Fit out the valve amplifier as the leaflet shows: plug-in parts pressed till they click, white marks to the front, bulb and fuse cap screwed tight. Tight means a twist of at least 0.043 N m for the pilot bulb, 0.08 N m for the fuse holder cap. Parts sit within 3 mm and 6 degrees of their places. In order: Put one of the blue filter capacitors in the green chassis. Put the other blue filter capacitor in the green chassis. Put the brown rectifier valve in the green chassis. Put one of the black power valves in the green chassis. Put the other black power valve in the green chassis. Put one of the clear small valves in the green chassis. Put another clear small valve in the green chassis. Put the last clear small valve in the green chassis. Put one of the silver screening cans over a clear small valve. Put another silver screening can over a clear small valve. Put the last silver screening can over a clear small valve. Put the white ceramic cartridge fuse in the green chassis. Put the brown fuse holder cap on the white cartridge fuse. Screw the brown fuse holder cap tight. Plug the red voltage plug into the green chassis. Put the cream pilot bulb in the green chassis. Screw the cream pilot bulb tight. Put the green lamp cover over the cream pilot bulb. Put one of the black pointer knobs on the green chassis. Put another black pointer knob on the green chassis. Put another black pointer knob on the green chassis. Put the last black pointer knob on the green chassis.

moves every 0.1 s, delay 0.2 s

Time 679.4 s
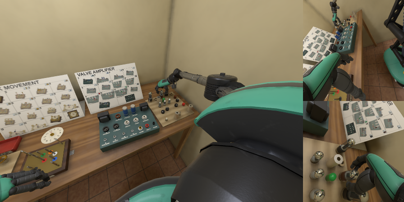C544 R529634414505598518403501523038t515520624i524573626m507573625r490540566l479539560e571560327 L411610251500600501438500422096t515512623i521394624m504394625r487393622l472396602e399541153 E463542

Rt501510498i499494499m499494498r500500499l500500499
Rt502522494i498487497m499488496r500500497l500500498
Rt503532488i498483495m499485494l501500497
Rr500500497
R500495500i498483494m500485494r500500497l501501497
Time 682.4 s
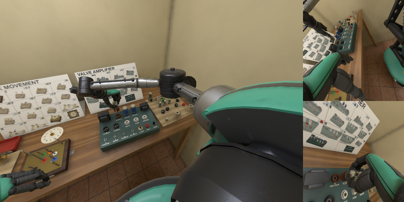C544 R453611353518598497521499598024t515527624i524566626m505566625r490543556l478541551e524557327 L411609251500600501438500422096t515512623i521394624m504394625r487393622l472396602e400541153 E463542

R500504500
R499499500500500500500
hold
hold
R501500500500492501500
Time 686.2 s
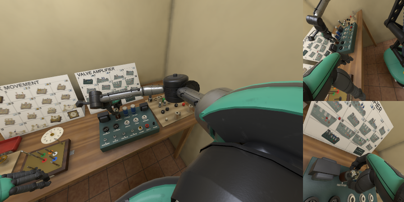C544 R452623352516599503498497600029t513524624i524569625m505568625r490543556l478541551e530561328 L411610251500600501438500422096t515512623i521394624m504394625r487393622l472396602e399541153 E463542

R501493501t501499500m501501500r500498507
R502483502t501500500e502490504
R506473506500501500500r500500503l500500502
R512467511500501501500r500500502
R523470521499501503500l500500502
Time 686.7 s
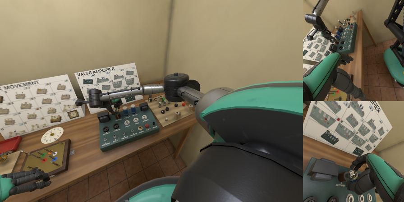C544 R452620353516599503498497600039t515520624i524574625m506574625r490541563l479539556e530559328 L411610251500600501438500422096t515512623i521394624m504394625r487393622l472396602e399541153 E463542

R535479533499502503500
R544491541499502503500r500499501l500500502e545491506
R547500545500502504500e546492503
R549505546500502504500e546495499
R549507546499502504500e542497496
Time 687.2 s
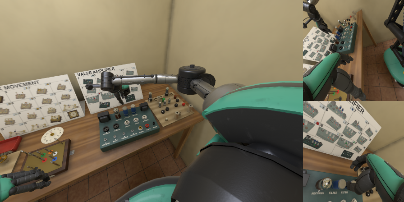C544 R466608365512599502501498600039t515520624i524574625m506573625r490541565l478539559e545554332 L411610251500600501438500422096t515512623i521394624m504394625r487393622l472396602e399541153 E463542

R548507546500502504500e538498494
R547508545500502504500e532497494
R545509542500502504500e526498494
R539510537500502503500e518499495
R531513529500501502500
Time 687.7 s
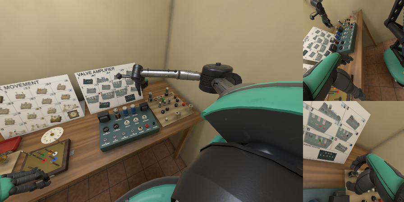C544 R491612389505600501504499600039t515520624i524574625m506573625r490540566l478539559e566551330 L411610251500600501438500422096t515512623i521394624m504394625r487393622l472396602e399541153 E463542

R522517520501501502500
R513515512
hold
hold
hold
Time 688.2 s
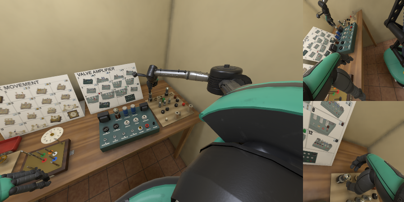C544 R506619403501600500506499600039t515520624i524574625m506573625r490540566l478539559e572552328 L411610251500600501438500422096t515512623i521394624m504394625r487393622l472396602e399541153 E463542

hold
R500504500
R500509499499500499500t500501500i500499500
R500516499
R499520500
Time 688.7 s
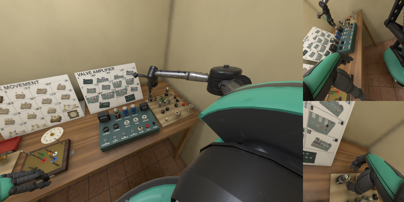C544 R506620403501600501506499600038t515520624i524574625m506573625r490540566l478539559e572553328 L411610251500600501438500422096t515512623i521394624m504394625r487393622l472396602e399541153 E463542

R499522500
R500521500
R500513500
hold
R500500500
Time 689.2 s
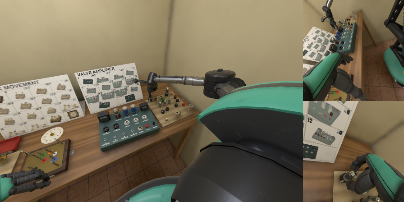C544 R506630403502600500506500600037t515521624i524573625m506573625r490540566l478539559e569556328 L411610251500600501438500422096t515512623i521394624m504394625r487393622l472396602e399541153 E463542

hold
Rt500502500i500497500m500497500
Rt500507500i500491500m500491500
Rt500505500i500495500m500494500
Rt500508499i499496499m500496499r500500499l501500499
Rt501519495i498491498m499492497r500500497l501501498
Rt503529489i498486495m499486494l501500497
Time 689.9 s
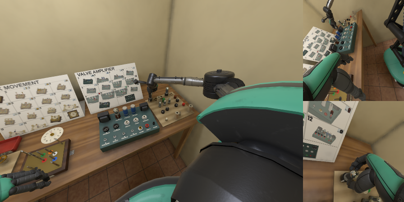C544 R506631403502600500506500600026t515526624i524566625m506567626r490540566l478539559e569557328 L411610251500600501438500422096t515512623i521394624m504394625r487393622l472396602e399541153 E463542

R500498500t503528489i498485495m499485494r500500497l501500497
R500491500t503528489i498484494m500485493r500500497
R500482500i498484495r500500497l500500498
R500473499500499500500r500500497l500500498
R499465498500498500500m499485494r500500497l500500498
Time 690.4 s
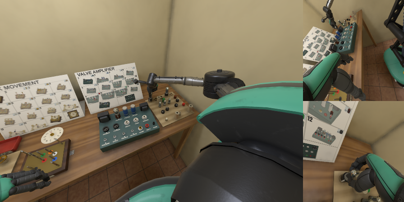C544 R506630403502600500506500600019t515530623i524564625m506565625r490540562l479539556e569557328 L411610251500600501438500422096t515512623i521394624m504394625r487393622l472396602e399541153 E463542

R495457494500495500500e510483500
R488454486500492500500i497486495m499486494r500501498l500501498e510481500
R477458473500489500500
R467467461499487500500
R460479454499486500500t503527489r499501499l500501499
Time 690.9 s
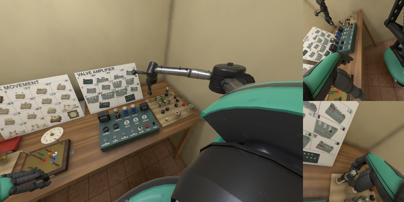C544 R503611400501600501499499600019t515530624i524564625m505565625r491540558l479540553e574550328 L411610251500600501438500422096t515512623i521394624m504394625r487393622l472396602e399541153 E463542

R457489451499486499500
R456493450499486499500
R456493450500486500500r500502499l500501500e481499506
R457494450500486500500
R457493450499486500500
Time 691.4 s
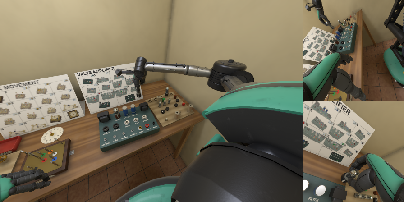C544 R483600377502600500476500597019t515530624i523564625m505565625r490541557l478541551e571548329 L411609251500600501438500422096t515512623i521394624m504394625r487393622l472396602e399541153 E463542

R457494450499486500500
R457494450499487500500
R457495450500487500500e465501504
R457497450500486500500e462501502
R461507454500487500500e466505500
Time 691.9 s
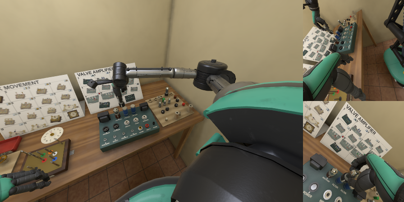C544 R460597352502600501453500588019t515530624i523564625m505565625r490543556l478542551e557550332 L411610251500600501438500422096t515512623i521394624m504394625r487393622l472396602e399541153 E463542

R466519461499488500500e469510497
R477530473499491501500e480513496
R487534485500494501500
R495534494500497501500
R499526498
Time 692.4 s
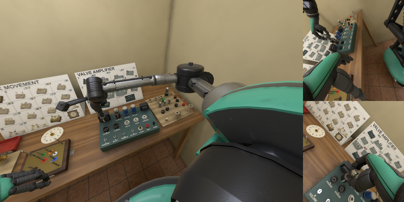C544 R442604330502600501435501576019t515530624i523564625m505565625r490543556l478542551e540553332 L411610251500600501438500422096t515512623i521394624m504394625r487393622l472396602e399541153 E463542

R501514500
R500505500
R500500500500500500500
Rt502527489
hold
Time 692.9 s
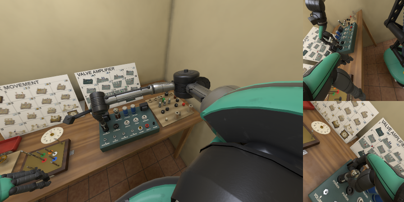C544 R440615328501600501433500574019t515530624i523564625m505565625r490543556l478542551e539558330 L411610251500600501438500422096t515512623i521394624m504394625r487393622l472396602e399541153 E463542

R501502500500500502500
R501505499500501503500
R501507499
R500508499
R500510500
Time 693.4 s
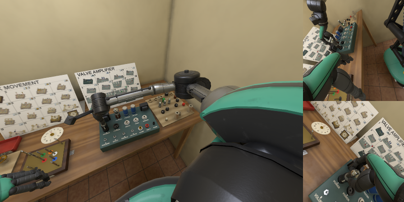C544 R440616328499600501433499574019t514530624i523564625m505565625r490543556l478542551e540559330 L411610251500600501438500422096t515512623i521394624m504394625r487393622l472396602e399541153 E463542

R500511500
R501510500
hold
hold
hold
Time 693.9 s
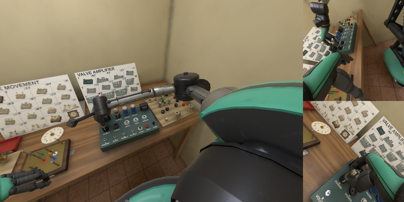C543 R440619328498600501433498574019t514530623i523564625m505564624r490543556l478542551e540561330 L410610251500600501438500422096t515512623i521394624m504394625r487393622l472396602e399541153 E463542

R501511501500503499500
R501515501500505499500t502528489i498485495m501487495
hold
R502513500t504529488i498486495
hold
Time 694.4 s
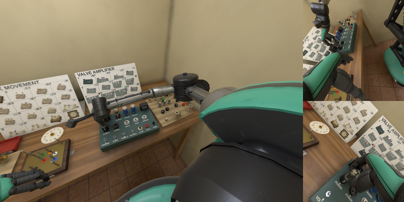C543 R439619328498600502435497576019t514530623i523564625m506565624r490543556l478542551e539561330 L410610251500600501438500422096t515512623i521394624m504394625r487393622l472396602e399541153 E463542

hold
R501504500
R501499500
R501498501
hold
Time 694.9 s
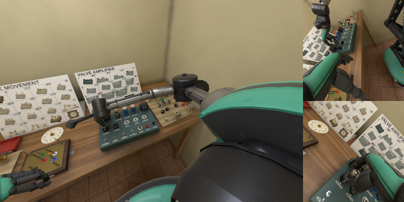C543 R440620328498600502436498577019t514530623i523564625m507565625r490543556l478542551e539562330 L410610251500600501438500422096t515512623i521394624m504394625r487393622l472396602e399541153 E463542

hold
hold
R500500500t502515496i499493498m499492497
Rt500499500i500499500m500499500
Ri500501500m500501500
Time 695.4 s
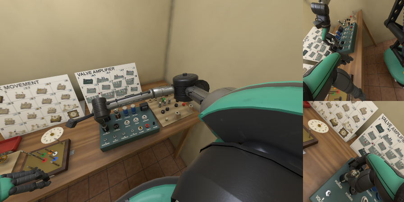C544 R440620328499600501436498577020t514530623i524564625m507565625r490543556l478542551e539561330 L411610251500600501438500422096t515512623i521394624m504394625r487393622l472396602e399541153 E463542

Rt500499500i500502500m501502500
Rt500499500i500502500m500502500
Rt500498500i500503500m500503500
Rt501495500i500505500m500505500r500499504l501498502
Ri500503500m500503500l500499503
R500498500t501496501i500503500m500502500r500498507l500498505
R502489501500501500500i500502500e501492503
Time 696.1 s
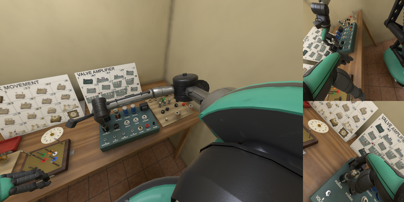C544 R440620328499600501436499577029t514525624i524569625m507570625r490543557l478541552e539561330 L411610251500600501438500422096t515512623i521394624m504394625r487393622l472396602e399541153 E463542

R505478504r500501503
R512471512500503500500t500499500r500500502l501500502
R522471520500506500500
R534479531500511500500l500500502
R543490540500514500500r500499501l500500502e539489502
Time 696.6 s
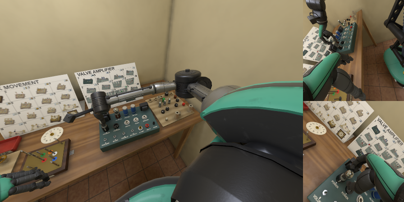C544 R443612330499600501438498578036t515521624i524572625m507572625r490541564l478539557e542557331 L411609251500600501438500422096t515512623i521394624m504394625r487393622l472396602e399541153 E463542

R549499545500516499500
R550502547500517499500r500500501
R550504547500517499500
R550504547500517500500
R551504547500517500500e529491493
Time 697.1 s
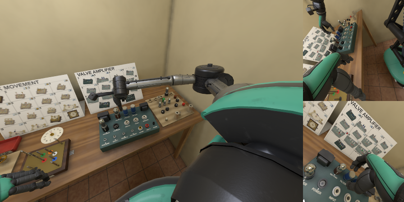C544 R464607350499600501459498591037t515521624i524572625m507572625r490540566l478539560e560553331 L411609251500600501438500422096t515512623i521394624m504394625r487393622l472396602e399541153 E463542

R551504547500518499500
R550504547500517499500
R550504547500517499500
R551504547500517500500
R551504546500517500500
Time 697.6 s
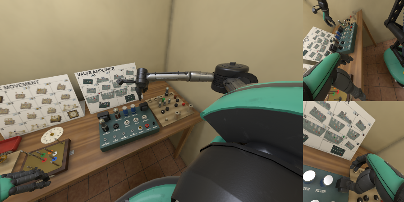C544 R491609375500600501489499599037t515521624i524572625m507572625r490540566l478539560e576550327 L411609251500600501438500422096t515512623i521394624m504394625r487393622l472396602e399541153 E463542

R550504546500517500500e507496497
R550504547500517499500e501496500
R549504547500517499500
R548505545501516500500
R543506540501513500500
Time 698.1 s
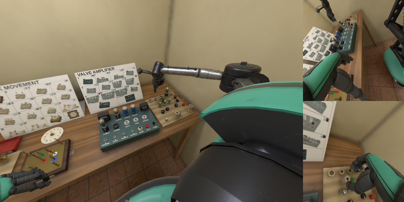C544 R518612399501600500520500598037t515521624i524572625m507572625r490540566l478539560e581548325 L411610251500600501438500422096t515512623i521394624m504394625r487393622l472396602e399541153 E463542

R537509534501509499500
R527513525501505499500
R518516517501502500500
R509512508
hold
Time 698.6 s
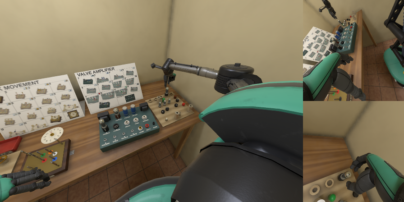C544 R539616418501600500539500592037t515521624i524572625m507572625r490540566l478539560e577551327 L411610251500600501438500422096t515512623i521394624m504394625r487393622l472396602e399541153 E463542

hold
hold
R499504500
R499510501
R499516500
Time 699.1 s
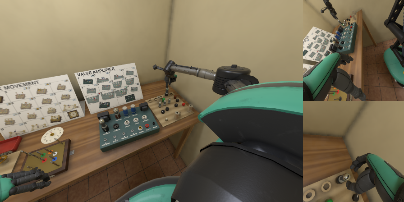C544 R542619420501600501540499592037t515521624i524572625m507572625r490540566l478539560e577552327 L411610251500600501438500422096t515512623i521394624m504394625r487393622l472396602e399541153 E463542

R500520500
R500522500
R500521500
R500513500
hold
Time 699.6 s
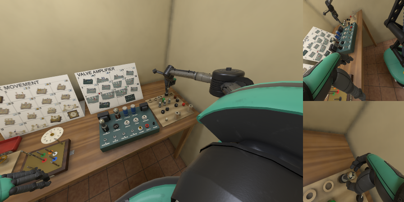C544 R541627420501600500540499592037t515521624i524572625m507572625r490540566l478539560e574555327 L411610251500600501438500422096t515512623i521394624m504394625r487393622l472396602e399541153 E463542

hold
hold
Rt500506500i500495500m500494500
Rt500511500i500489500m500489500
Rt501508499i499497500m499497499r500500499l500500499
Rt500501500i500499500m499499500r499500500l501500500
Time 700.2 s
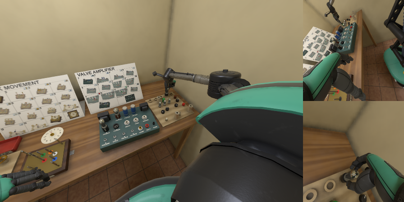C544 R541631420501600501540499592030t515524624i524569625m507569625r490540566l478539560e573556327 L411610251500600501438500422096t515512623i521394624m504394625r487393622l472396602e399541153 E463542

Rt500506499i499496499m500496499
Rt501517495i499489497m500488496r500500498l500500498
Rt503529489i498485495m499484493r501500497l500500497
Rt503532487i498485495m499484493
R500495500r500500497l501501498
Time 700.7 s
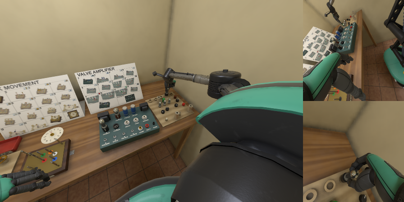C544 R541631420501600501540499592020t515529624i524564625m506564625r490540565l479539558e573556327 L411610251500600501438500422096t515512623i521394624m504394625r487393622l472396602e399541153 E463542

R500487500t502527490i498486496m500486494r500500497l501501498e503492502
R498478498500499500500t501520493i498490497m500489496r500500497l501501498
R494471493499496500500t501519494r500500497l500500498
R487468486499489500500t501518494i499491497m500490496l500500498
R478469478500480500500t502520494i499490497m500489496r500501497l500500498
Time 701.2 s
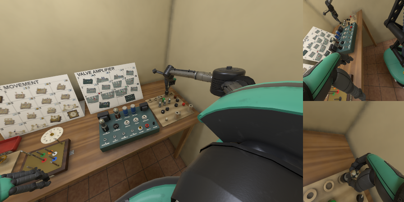C544 R541624420501600501539499592020t515529624i524564625m506564625r491540560l479541555e575553327 L411609251500600501438500422096t515512623i521394624m504394625r487393622l472396602e399541153 E463542

R472474472500471500500t502522493i498489497m500488496l500501498
R469481469500464500500t502524491i498488496m499487495
R468486468499461500500r499501499l500501499
R468489467499461500500t502523492i498489496m499488495
R467490467499461501500r499501499
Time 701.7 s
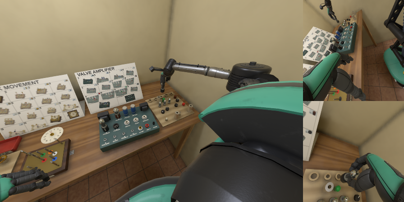C544 R528611407502600501493499600020t515529624i524563625m506564625r491541557l479541552e586547323 L411609251500600501438500422096t515512623i521394624m504394625r487393622l472396602e399541153 E463542

R467490467499460501500
R467489467499460501500
R467489467500460501500
R467490467500460501500e493499505
R467490468499460501500e490499507
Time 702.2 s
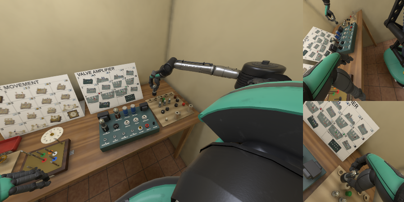C544 R511606390502600500431501572020t515529624i524564625m506564625r490542556l478542551e591545319 L411609251500600501438500422096t515512623i521394624m504394625r487393622l472396602e399541153 E463542

R466489468499460501500
R467490467499460500500
R466489467499460500500
R466490467499461500500
R466489467499461501500
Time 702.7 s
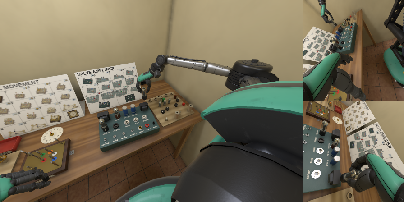C544 R494601373502600501400502509020t515529624i524564625m506564625r490542556l478542551e585546323 L411609251500600501438500422096t515512623i521394624m504394625r487393622l472396602e399541153 E463542

R467489467499461501500
R467489467500461500500e458502513
R467490467500461500500e453500512
R467489467500461500500e450499509
R468491467499461500500e446500506
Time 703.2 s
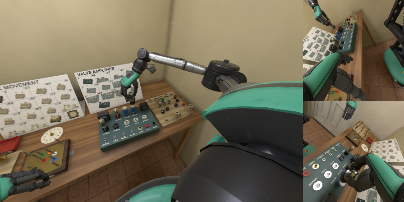C544 R476596356501600501419501442020t515529624i524564625m506564625r490542556l478542551e567549330 L411609251500600501438500422096t515512623i521394624m504394625r487393622l472396602e399541153 E463542

R467493467500461500500e443499502
R468500467500461499500e442499497
R471511470500462499500e443501492
R476524476500464500500t501523492r500501500
R484534484500469500500
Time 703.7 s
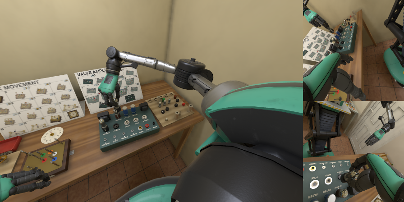C544 R459593339501600500476500403020t515529624i524564625m506564625r490542556l478542551e540549332 L411610251500600501438500422096t515512623i521394624m504394625r487393622l472396602e399541153 E463542

R493540492500477500500
R498538497500486500500
R500531500500493500500t501519494i498490497m500489495
R500520500t501521493i498489497m500488495
R500509500t501523492i498488496
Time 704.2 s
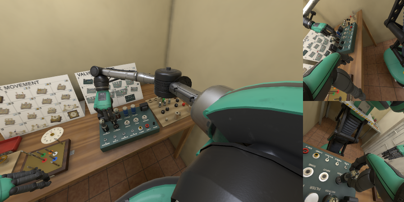C544 R454612333502600500519500402020t514529624i524563625m506564625r490543556l478542551e520554326 L411610251500600501438500422096t515512623i521394624m504394625r487393622l472396602e399541153 E463542

Rt501519494i499490497m500489496
hold
Rt501519494
R501500500500499501500
R502503501499498501500t501518494i498491497m500490495
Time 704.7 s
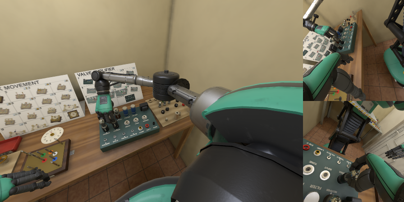C544 R454615334501600500520500402020t514529624i524563625m506564626r490543556l478542551e519557325 L411610251500600501438500422096t515512623i521394624m504394625r487393622l472396602e399541153 E463542

R502505501499497500500
R501506500
R500507500t501520494m500490496
R500510500t502522493i498490497m500489496
R500510500t502524491i498489496m500488495
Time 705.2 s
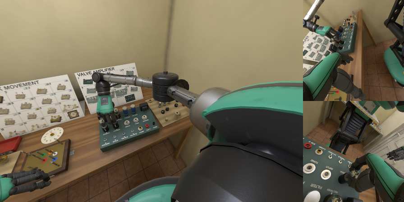C544 R454618334501600499523499403020t514529624i523563625m506564625r490543556l478542551e518557325 L411610251500600501438500422096t515512623i521394624m504394625r487393622l472396602e399541153 E463542

R501509500t503527490i498487496m499487495
R501507501
Rt503529489i498486495m499485494
hold
R500506501500502500500t503528490
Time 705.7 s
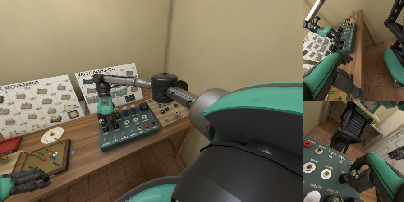C543 R454619334501600499523499403019t514529624i523563625m506564625r490543556l478542551e517558324 L410610251500600501438500422096t515512623i521394624m504394625r487393622l472396602e399541153 E463542

R500506500500506500500t503527490i498487496m499486494e506500503
R501506500500506500500
R501506501
R501509501t505526491i499488496
R500512501t506526491
